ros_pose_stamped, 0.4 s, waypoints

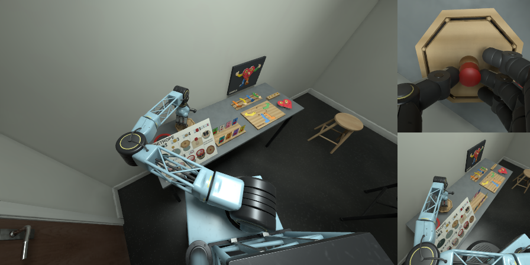R 740 203 105, 2 0 -100, -90 44 -2, 22, tips 0 -17 175, 30 32 178, 0 29 177, -30 33 178. Camera 13 193 920, 59 -8 -81, -14 -99 0
pose: {position: {x: 0.7400, y: 0.2032, z: 0.1048}, orientation: {x: -0.531, y: 0.847, z: -0.007, w: 0.007}}
gripper: {position: 0.0225}
thumb: {thumb_x: 0.0000, thumb_y: -0.0166, thumb_z: 0.1748}
index: {index_x: 0.0303, index_y: 0.0324, index_z: 0.1783}
middle: {middle_x: 0.0000, middle_y: 0.0291, middle_z: 0.1775}
ring: {ring_x: -0.0303, ring_y: 0.0327, ring_z: 0.1781}

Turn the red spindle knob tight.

pose: {position: {x: 0.7402, y: 0.2062, z: 0.1067}, orientation: {x: -0.528, y: 0.849, z: -0.008, w: 0.010}}
gripper: {position: 0.0101}
thumb: {thumb_x: 0.0000, thumb_y: -0.0177, thumb_z: 0.1748}
index: {index_x: 0.0303, index_y: 0.0329, index_z: 0.1785}
middle: {middle_x: 0.0000, middle_y: 0.0271, middle_z: 0.1770}
ring: {ring_x: -0.0303, ring_y: 0.0326, ring_z: 0.1782}
